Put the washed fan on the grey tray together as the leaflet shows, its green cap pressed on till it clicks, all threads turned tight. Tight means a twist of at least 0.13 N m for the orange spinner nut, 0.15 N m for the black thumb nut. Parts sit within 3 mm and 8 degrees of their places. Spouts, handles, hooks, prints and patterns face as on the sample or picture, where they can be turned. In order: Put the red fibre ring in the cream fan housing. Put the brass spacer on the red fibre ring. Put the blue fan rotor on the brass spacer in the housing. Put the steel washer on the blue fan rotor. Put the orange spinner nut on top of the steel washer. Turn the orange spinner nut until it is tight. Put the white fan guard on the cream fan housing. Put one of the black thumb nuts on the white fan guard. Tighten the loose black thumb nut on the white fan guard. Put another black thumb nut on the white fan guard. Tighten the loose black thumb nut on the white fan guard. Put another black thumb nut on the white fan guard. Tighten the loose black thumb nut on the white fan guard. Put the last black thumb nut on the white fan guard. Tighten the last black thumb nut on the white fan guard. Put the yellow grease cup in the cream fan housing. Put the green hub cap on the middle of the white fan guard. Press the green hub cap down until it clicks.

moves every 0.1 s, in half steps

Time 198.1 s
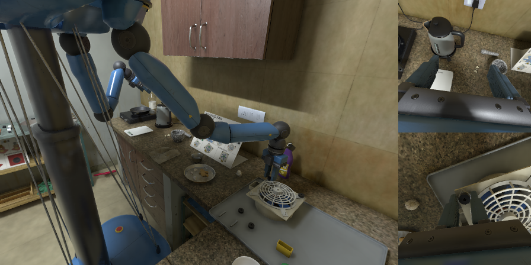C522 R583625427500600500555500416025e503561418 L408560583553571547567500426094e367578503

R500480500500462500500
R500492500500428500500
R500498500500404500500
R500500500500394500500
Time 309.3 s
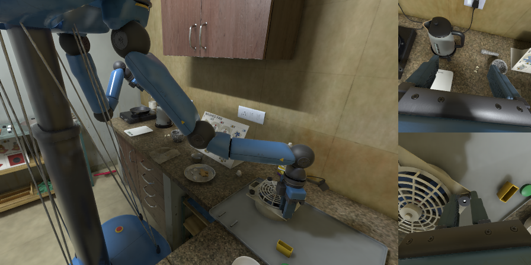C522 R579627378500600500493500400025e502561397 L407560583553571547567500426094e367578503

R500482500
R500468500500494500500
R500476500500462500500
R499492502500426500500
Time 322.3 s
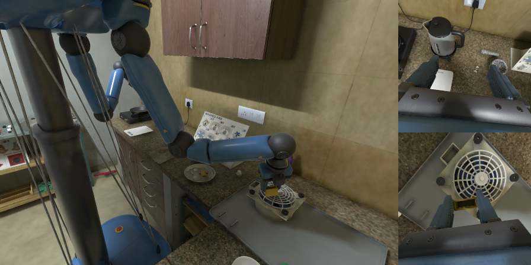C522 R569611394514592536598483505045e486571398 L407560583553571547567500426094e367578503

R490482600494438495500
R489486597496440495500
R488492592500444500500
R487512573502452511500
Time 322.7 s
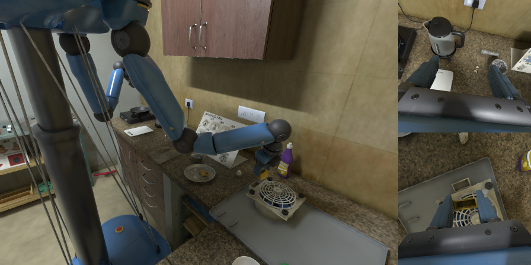C522 R566609415500593536586481548045e489571405 L407560583553571547567500426094e367578503

R489532552504464521500
R491546528507476528500
R493552512504486531500
R494542505504492525500
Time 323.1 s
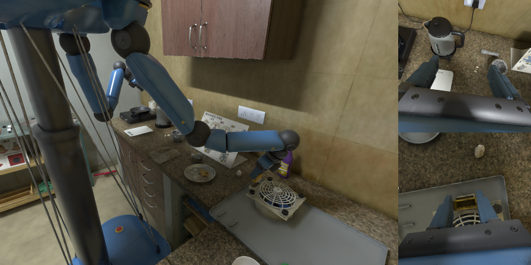C522 R564619423472588537576497565045e499564407 L408560583553571547567500426094e367578503

R494526501501496516500
R496510499500500507500
hold
R498500499
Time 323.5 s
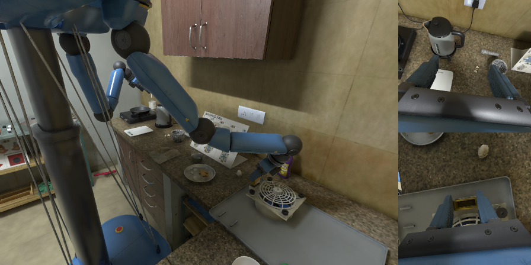C522 R563621423467587537575500566045e503561407 L407560583553571547567500426094e367578503

hold
hold
R500506500
R500512500
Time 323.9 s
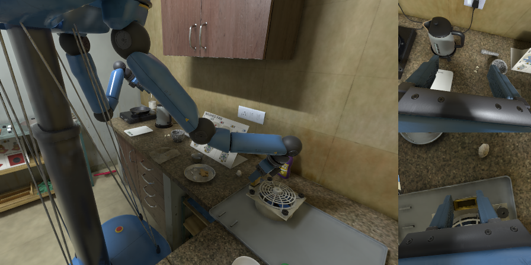C522 R563623423467587538575500566045e503561407 L408560583553571547567500426094e367578503

R500514500
R501510498
hold
R500500500
R500500500
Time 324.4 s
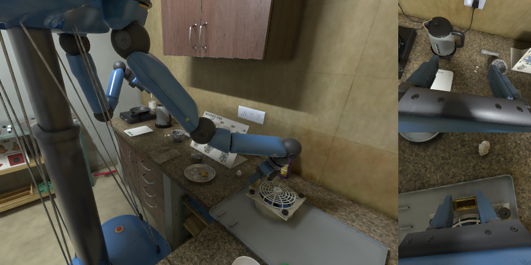C522 R563624423467587537575500566045e504561407 L407560583553571547567500426094e367578503

hold
R500500500
R500504500
R500510500
R500512500
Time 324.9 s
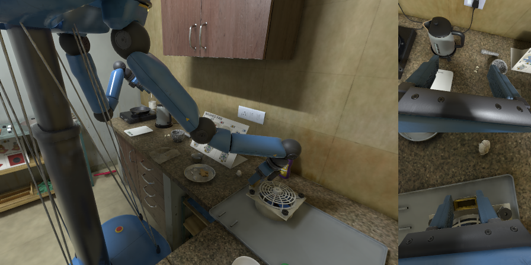C522 R563625423467587538575500566045e504561407 L407560583553571547567500426094e367578503

R500510500
R500506500
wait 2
R500500500500500500510
R500500500500500500507
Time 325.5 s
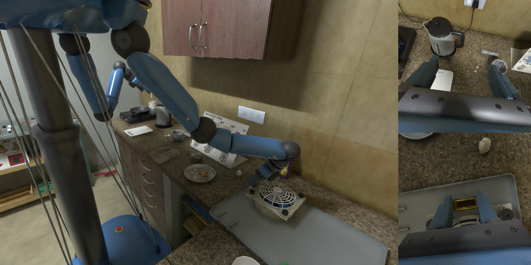C522 R563627423467587538575500566045e504560407 L407560583553571547567500426094e367578503

hold
hold
hold
hold
R498496499
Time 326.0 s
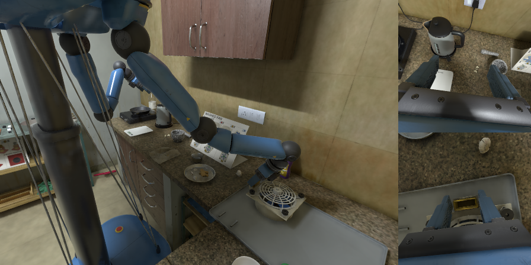C522 R563627423467587538575500566052e504560407 L407560583553571547567500426094e367578503

R500488500501500496500
R503476500500502490500
R504460495496506485500
R503450490496510482493
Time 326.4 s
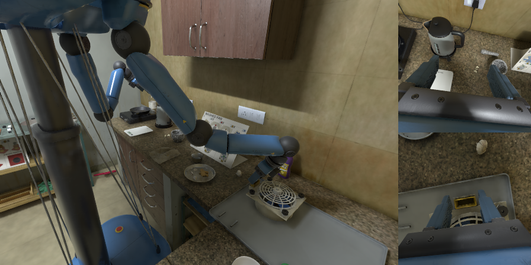C522 R564624423472588538576496565052e499564407 L408560583553571547567500426094e367578503

R503464472492520487500
R505484454490534493500
R506502429490550497500
R507512408486562499500
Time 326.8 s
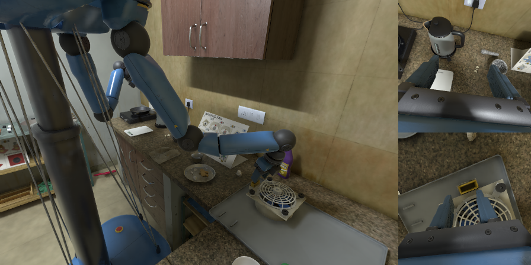C522 R565618413490593535590493543045e492569404 L407560584553571547567500426094e367578503

R506516399487568500500
R507516398491570498500
R506516396495572496500
R506514396498572496500
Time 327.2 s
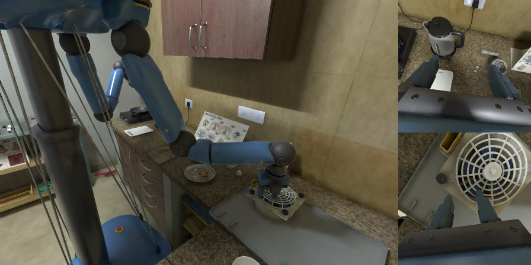C522 R566621390508595530599494492045e486571398 L407560583553571547567500426094e367578503

R506514396501572496500
R508514396503572492500
R508514396506572492500
R506514396512570491500
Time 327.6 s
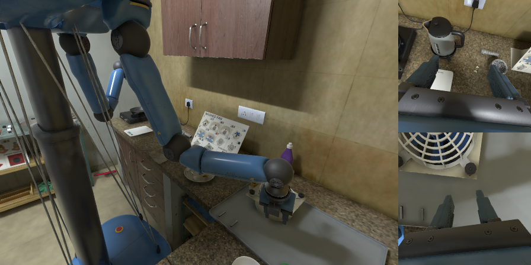C522 R568624367527594523580491440045e482572392 L407560583553571547567500426094e367578503

R506514399514568491500
R508514400516566489500
R505522414516556489500
R503530432514544491500
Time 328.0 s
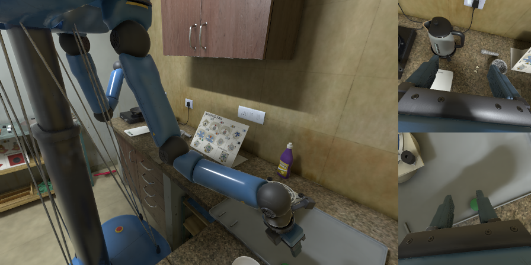C522 R569628346543588517542497409045e481570385 L407560583553571547567500426094e367578503

R503532460509526494500
R502528484504512498500
R500518497
hold
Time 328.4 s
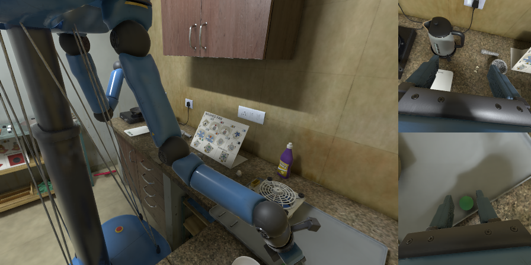C522 R570634340548587515530501405045e481569382 L407560583553571547567500426094e367578503

hold
R499508502
R500518500
R500522500
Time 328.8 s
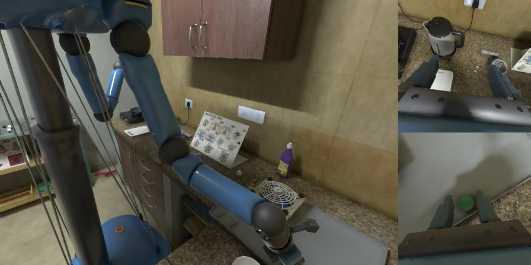C522 R569636341548587515530500405045e482569382 L407560583553571547567500426094e367578503

R500522500
R500522500
R500518500
R500510500
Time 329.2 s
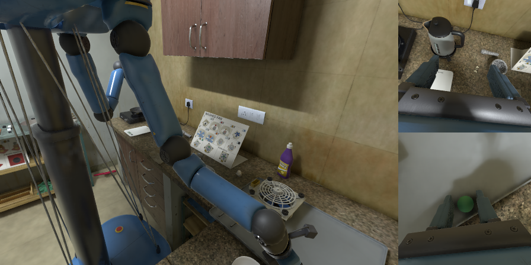C522 R570641341548587515530500405045e483568381 L407560583553571547567500426094e367578503

hold
hold
R500500500500500500483
hold
hold
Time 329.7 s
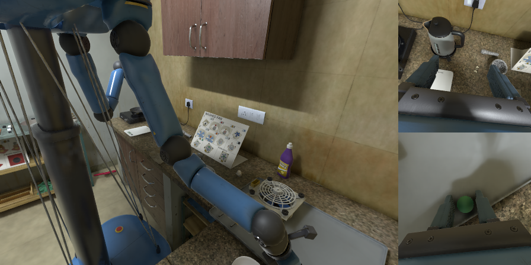C522 R570641341548587515530500405035e483568381 L407560583553571547567500426094e367578503

hold
hold
hold
R500484500
R499468502
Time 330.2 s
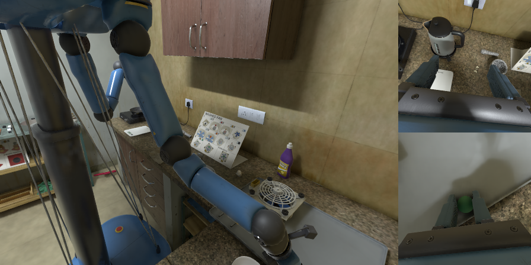C522 R570640341548587515530500405032e482568381 L407560583553571547567500426094e367578503

R502452511
R506444525500498500500
R510450550
R516462575500496500500
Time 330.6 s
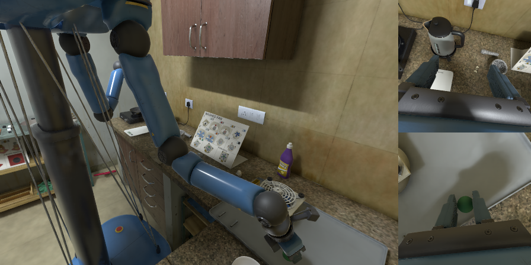C522 R570630344548587515531500405032e480571386 L407560583553571547567500426094e367578503

R521466591500496500500
R522466597500496500500
R521466598500494500500
R521466598501494498500
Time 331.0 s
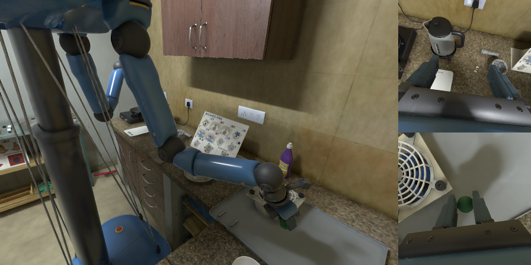C522 R575622367547587516534499406032e477574395 L407560583553571547567500426094e367578503

R522464600
R521464598502496501500
R521466598502494501500
R522470597500494500500
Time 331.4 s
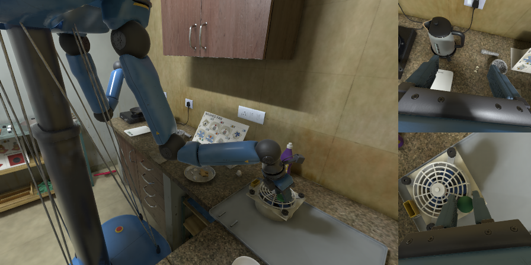C522 R580614389546587518537500407032e477575402 L407560583553571547567500426094e367578503

R519484582
R513500562501496498500
R508516536
R504524515
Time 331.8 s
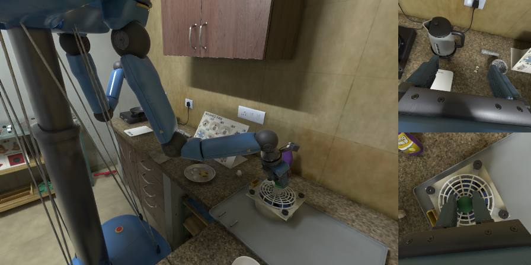C522 R583613403546587519539500408032e478575406 L407561584553571547567500426094e367578503

R501516506
hold
hold
R498500499
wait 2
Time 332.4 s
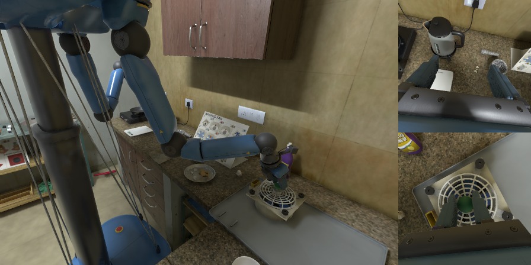C522 R583616404546586520540500408032e478575406 L407560583553571547567500426094e367578503

R501504498
R501508498
R500510500
R500510500
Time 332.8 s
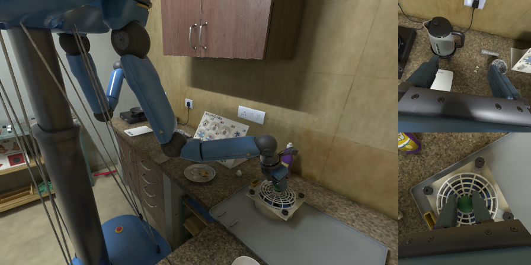C522 R583618404546587520540500408032e478575406 L407560583553571547567500426094e367578503

R500508500
R500508500
hold
hold
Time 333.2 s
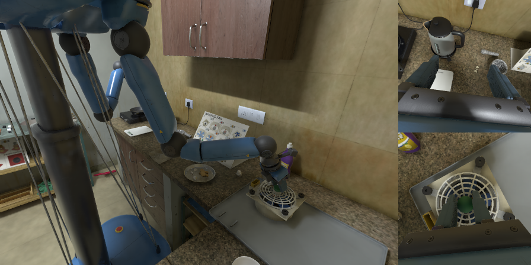C522 R583619404546586520540500408032e478575406 L407560583553570547567500426094e367578503

R502512501499500502490
R503518502
R504526501
R506530502
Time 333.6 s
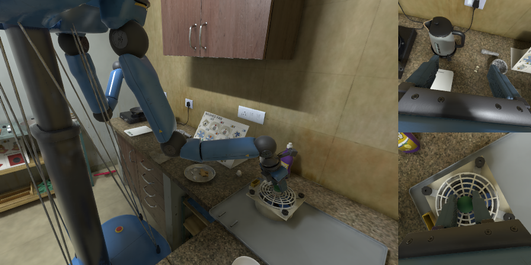C522 R584619404547586519539499408031e478575406 L406560584553570547567499426094e367578502

hold
R504532501500500503500
hold
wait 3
R508538503
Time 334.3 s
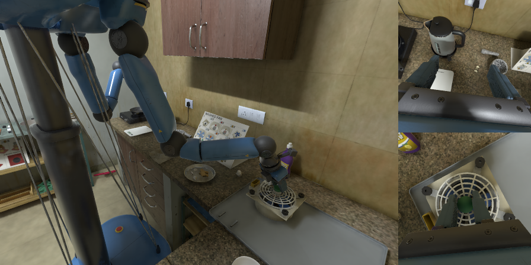C522 R584619404547586520539499408031e478575406 L406561584553570547567499426094e367578502

R508544503
R508546503
hold
hold
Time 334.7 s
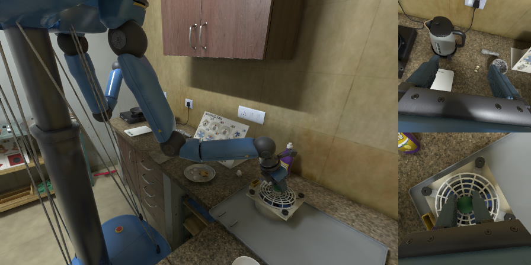C522 R584619404548586519539499408032e479575406 L406560584553570547567499426094e367578502

hold
R504526501
R500514500
R500506500
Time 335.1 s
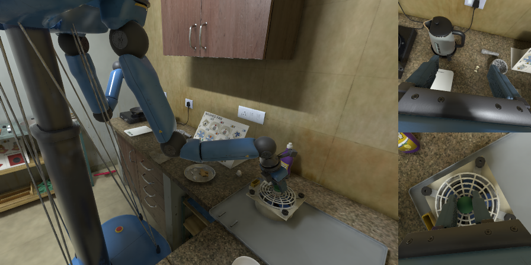C522 R584619404547586520539499408031e478576406 L407561583553570547567500426094e367578503

R500502500
R500500500
R500498500
hold
